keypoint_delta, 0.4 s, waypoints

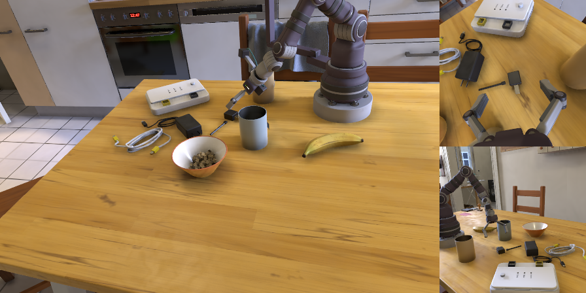R 2 478 898, -51 76 41, 62 0 78, 92. Camera 553, -7 58 81, 99 11 0

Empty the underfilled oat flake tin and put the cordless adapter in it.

R491521508525499532475499469
